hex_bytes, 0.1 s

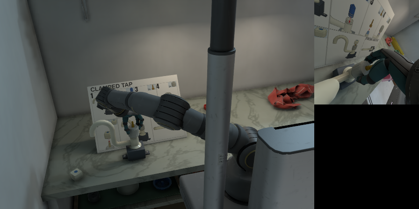R -131 606 962, 3 100 -3, 72 0 70, 41, tips 11 10 104, 20 63 105, 6 64 105. Base. Camera 742, -3 46 89, 100 6 0

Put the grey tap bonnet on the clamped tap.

8008008007FD8047187617FF7F37FF80581C8007FF811801800800800
